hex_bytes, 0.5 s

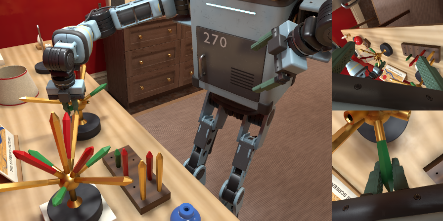R -314 549 807, 0 99 11, 100 0 7, 17. L 236 296 649, -43 71 55, -6 59 -80, 110. Base. Camera 697, 1 55 83, 100 -2 0

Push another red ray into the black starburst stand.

7FF8077C28167FE807AD1800800800800800800000800800800
